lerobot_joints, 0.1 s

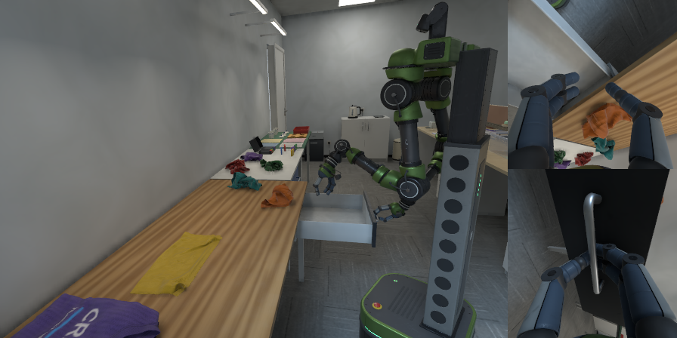R joints -73 -37 96 -29 -41 61, 260 -53 681, 80 48 -37, 32 19 93, 0, tips 0 -4 144, 12 5 145, -12 3 146. L joints -2 -17 135 -39 -92 -113, 395 282 901, 20 1 -98, 31 95 8, 38, tips 0 28 145, 12 -27 147, -12 -27 147. Torso joints 619. Base. Camera -323 1438 1411, 69 -67 -27, -70 -71 -6
{"right_j1.pos": -72.6, "right_j2.pos": -37.0, "right_j3.pos": 96.0, "right_j4.pos": -28.7, "right_j5.pos": -40.9, "right_j6.pos": 60.6, "right_grip.pos": 0, "right_thumb_x.pos": 0.0, "right_thumb_y.pos": -4.1, "right_thumb_z.pos": 144.1, "right_index_x.pos": 11.5, "right_index_y.pos": 4.5, "right_index_z.pos": 145.0, "right_middle_x.pos": -11.5, "right_middle_y.pos": 3.4, "right_middle_z.pos": 145.9, "left_j1.pos": -2.1, "left_j2.pos": -17.1, "left_j3.pos": 134.5, "left_j4.pos": -39.2, "left_j5.pos": -91.7, "left_j6.pos": -113.2, "left_grip.pos": 30, "left_thumb_x.pos": 0.0, "left_thumb_y.pos": 28.2, "left_thumb_z.pos": 145.4, "left_index_x.pos": 11.5, "left_index_y.pos": -27.1, "left_index_z.pos": 146.7, "left_middle_x.pos": -11.5, "left_middle_y.pos": -26.9, "left_middle_z.pos": 146.6, "t1.pos": 618.9, "forward.pos": 0.0, "left.pos": 0.0, "turn_left.pos": 0.0}

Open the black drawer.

{"right_j1.pos": -77.4, "right_j2.pos": -38.4, "right_j3.pos": 96.8, "right_j4.pos": -30.5, "right_j5.pos": -42.5, "right_j6.pos": 66.6, "right_grip.pos": 0, "right_thumb_x.pos": 0.0, "right_thumb_y.pos": 15.2, "right_thumb_z.pos": 132.8, "right_index_x.pos": 11.5, "right_index_y.pos": -9.0, "right_index_z.pos": 137.5, "right_middle_x.pos": -11.5, "right_middle_y.pos": -12.8, "right_middle_z.pos": 136.7, "left_j1.pos": -2.2, "left_j2.pos": -17.2, "left_j3.pos": 134.6, "left_j4.pos": -39.2, "left_j5.pos": -91.7, "left_j6.pos": -113.2, "left_grip.pos": 31, "left_thumb_x.pos": 0.0, "left_thumb_y.pos": 28.3, "left_thumb_z.pos": 145.5, "left_index_x.pos": 11.5, "left_index_y.pos": -28.2, "left_index_z.pos": 146.4, "left_middle_x.pos": -11.5, "left_middle_y.pos": -27.0, "left_middle_z.pos": 146.7, "t1.pos": 619.2, "forward.pos": 0.0, "left.pos": -0.1, "turn_left.pos": 0.0}
